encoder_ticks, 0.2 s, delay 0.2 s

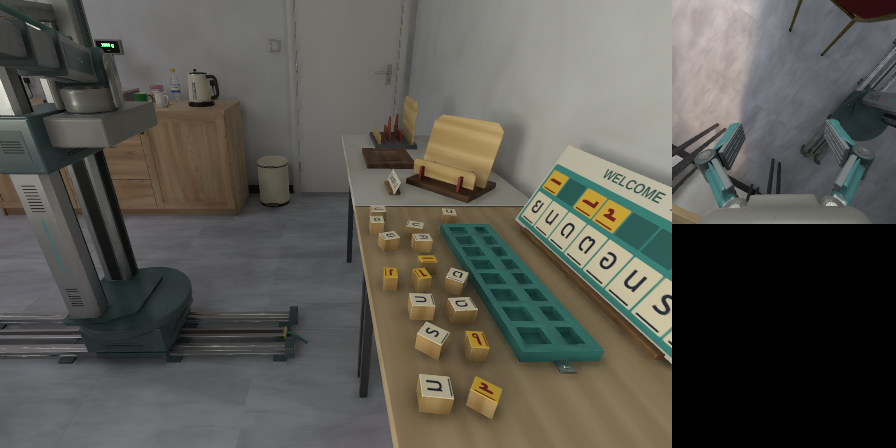R joints 72 98 121 134 -13 -94 -112, 225 -703 233, -19 -13 -97, -63 78 2, 96. Torso joints 641. Base. Camera 806 -1204 421, 3 89 -46, 100 -3 1
2865,3167,121,134,1899,975,773,96,641,0,0,2048

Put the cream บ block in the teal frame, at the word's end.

2865,3167,121,135,1899,975,773,96,641,60,0,2048
